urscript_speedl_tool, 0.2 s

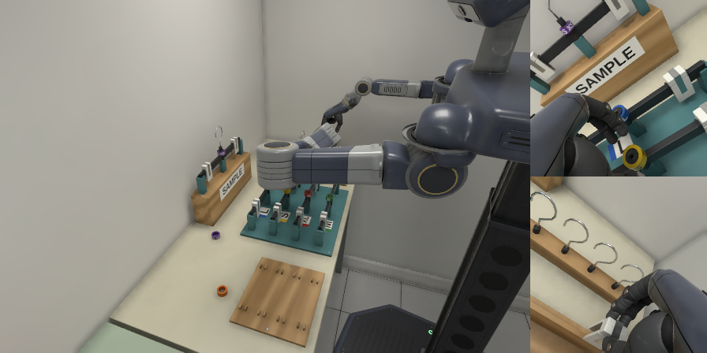R 274 563 1275, 0 100 0, -93 0 36, 13, tips 15 31 124, 23 59 125, 6 59 125, -10 40 61, -21 39 55. L 54 582 897, -5 100 6, 93 6 -35, 38, tips 14 -20 124, 24 -73 125, 6 -73 126, -9 -42 60, -21 -40 54. Base. Camera 698, -2 52 85, 100 3 0

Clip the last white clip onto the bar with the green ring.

speedl(in_tool([0.176, -0.049, -0.096, 0.00, 0.00, 0.00]), a=5) # right
rq_move(254) # right
set_thumb([0.000, 0.000, 0.000]) # right
set_index([0.000, 0.000, 0.000]) # right
set_middle([0.000, 0.000, 0.000]) # right
set_ring([0.001, -0.001, -0.011]) # right
set_little([-0.003, 0.000, -0.009]) # right
speedl(in_tool([-0.066, -0.005, -0.081, -0.07, -0.05, -0.01]), a=5) # left
rq_move(154) # left
set_thumb([0.000, 0.000, 0.000]) # left
set_index([0.000, 0.000, 0.000]) # left
set_middle([0.000, 0.000, 0.000]) # left
set_ring([-0.005, -0.004, 0.003]) # left
set_little([0.000, 0.000, 0.000]) # left
set_base([0.000, 0.000, 0.00])
